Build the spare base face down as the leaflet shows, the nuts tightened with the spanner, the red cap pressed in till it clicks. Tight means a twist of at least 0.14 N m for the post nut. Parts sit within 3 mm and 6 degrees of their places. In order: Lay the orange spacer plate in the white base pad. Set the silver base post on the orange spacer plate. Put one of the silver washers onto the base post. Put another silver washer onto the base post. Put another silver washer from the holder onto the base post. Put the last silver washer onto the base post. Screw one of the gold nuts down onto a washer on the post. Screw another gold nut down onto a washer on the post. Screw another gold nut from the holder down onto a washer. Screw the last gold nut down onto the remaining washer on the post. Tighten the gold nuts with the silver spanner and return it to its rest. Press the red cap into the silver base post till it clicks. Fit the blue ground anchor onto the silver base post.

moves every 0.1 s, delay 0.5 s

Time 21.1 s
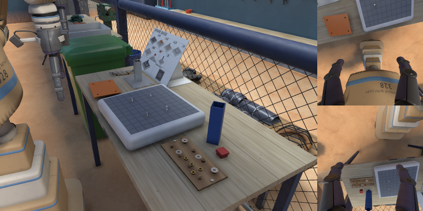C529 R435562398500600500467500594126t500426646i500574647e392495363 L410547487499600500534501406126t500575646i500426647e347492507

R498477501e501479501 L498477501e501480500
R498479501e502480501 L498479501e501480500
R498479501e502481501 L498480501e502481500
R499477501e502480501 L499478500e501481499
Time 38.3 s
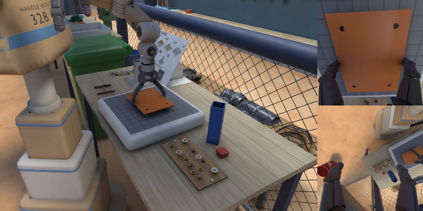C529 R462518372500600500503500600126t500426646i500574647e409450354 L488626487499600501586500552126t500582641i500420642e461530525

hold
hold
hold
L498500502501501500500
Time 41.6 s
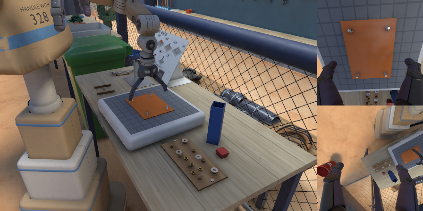C529 R462518372500600500503500600126t500426646i500574647e409450354 L488620488499600501586500550126t500589637i500412638e462526527

Lt500492506i500508506
Lt500488508i500512508
Lt500490506i500511507
hold
Li500504502
hold
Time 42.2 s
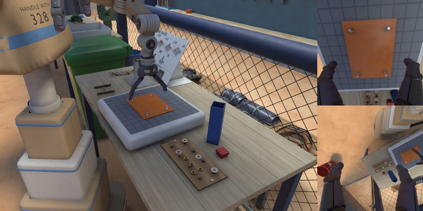C529 R462518372500600500503500600126t500426646i500574647e409450354 L488619488499600501586500550126t500587639i500413638e462526527

hold
L496497516t500489500i500511500e502494514
L492496533t500488500i500513500e502494533
L489495547t500489500i500511500e498495549
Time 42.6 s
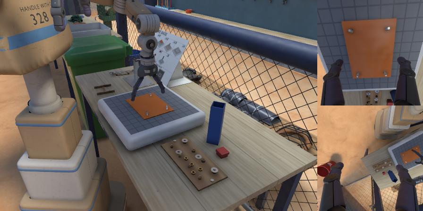C529 R462518372500600500503500600126t500426646i500574647e409450354 L488619488499600501586500550126t500575646i500425646e462526527

L488494557t500492500i500511500
L487493560499500500500t500493500i500512500
L487493560t500494500i500511500
L487493561t500494500i500511500
L487493561t500494500i500512500
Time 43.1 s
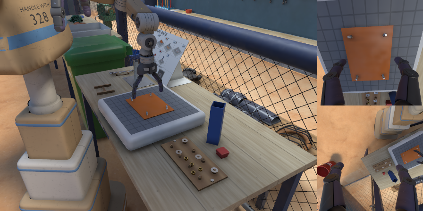C529 R462518372500600500503500600126t500426646i500574647e409450354 L486619494499600501586500550115t500566646i500435647e462524534

L487493560t500493500i500505500
L487493561t500492500i500505500
L487493560t500492500i500503500e468489537
L487493558t500499500i500501500e467490532
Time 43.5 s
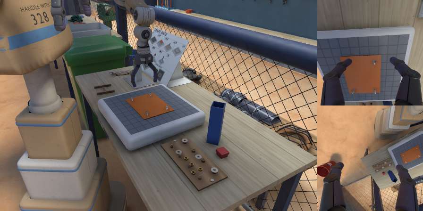C529 R461517372500600500503500600126t500426646i500574647e409450354 L481616522500600500586500550090t500556646i500449647e454520565

L487493559500500500500t500499500i500509499e467491528
L487493558t500499500i500501500
L487493558t500496500
L488493555t500499500i500499500
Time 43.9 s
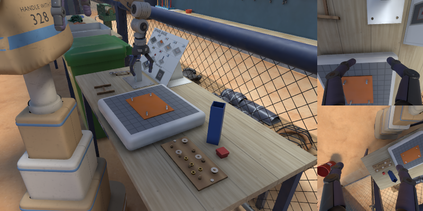C529 R461517372500600500503500600126t500426646i500574647e409450354 L475613549500600500586500550073t500547646i500457647e441516584

L490494544501501499500t500494500i500510499
L493495531t500498500i500499500
L496496515
L498497504
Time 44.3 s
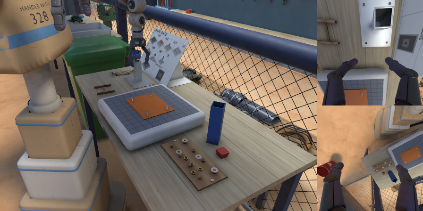C529 R461517373500600500503500600126t500426646i500574647e410450354 L470611572500600499586501550066t500545646i500462646e429514593

hold
Li500499500
hold
L499499499
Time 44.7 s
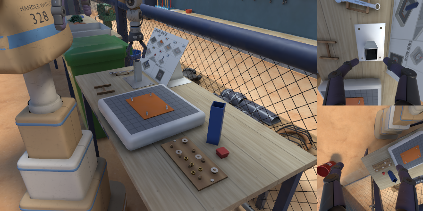C529 R461517373500600500503500600126t500426646i500574647e410450354 L466609592501600499587500550058t500540646i500465646e419513598

hold
hold
hold
hold
hold
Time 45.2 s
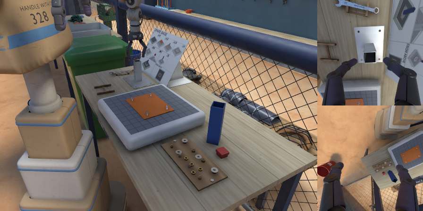C529 R462517373500600500503500600126t500426646i500574647e410450354 L466609593501600500587500550064t500541646i500460647e419512599

L499510498
L499521497
L500525498500500501500
L500525498
L499523498
L498521499
L498519500
